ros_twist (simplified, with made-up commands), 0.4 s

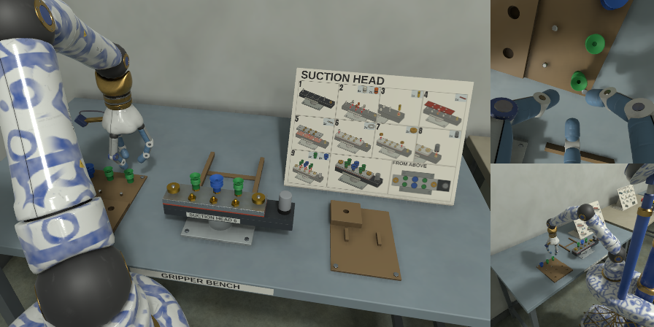R 533 79 934, -1 0 -100, 94 -35 -1, 34, tips 0 -25 146, 22 13 146, -21 12 146. Base. Camera -243 -196 1494, 81 -1 -59, 0 -100 1

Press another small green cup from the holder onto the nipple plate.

twist: {linear: {x: 0.014, y: 0.024, z: -0.045}, angular: {x: -0.01, y: 0.02, z: 0.00}}
gripper: {position: 0.034}
thumb: {thumb_x: 0.000, thumb_y: 0.000, thumb_z: 0.000}
index: {index_x: 0.000, index_y: 0.000, index_z: 0.000}
middle: {middle_x: 0.000, middle_y: 0.000, middle_z: 0.000}
cmd_vel: {linear: {x: 0.000, y: 0.000}, angular: {z: 0.000}}
